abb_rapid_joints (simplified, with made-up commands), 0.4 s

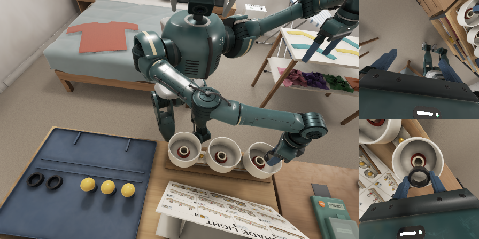R joints 91 -13 -83 38 -96 95 -157, 556 75 155, 1 -2 -100, -46 89 -2, 51. L joints 149 62 -112 101 -57 115 -139, 350 332 401, 0 0 -100, 0 -100 0, 110. Torso joints 431. Base. Camera 609 -397 736, -50 31 -81, 45 89 7
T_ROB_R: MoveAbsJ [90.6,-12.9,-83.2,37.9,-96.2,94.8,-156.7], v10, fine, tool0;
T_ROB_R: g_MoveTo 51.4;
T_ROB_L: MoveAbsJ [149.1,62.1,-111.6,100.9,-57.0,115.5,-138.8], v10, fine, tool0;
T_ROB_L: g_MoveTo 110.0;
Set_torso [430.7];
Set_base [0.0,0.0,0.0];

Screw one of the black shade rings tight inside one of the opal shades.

T_ROB_R: MoveAbsJ [86.3,-7.9,-85.1,48.4,-97.5,92.0,-151.0], v150, fine, tool0;
T_ROB_R: g_MoveTo 41.9;
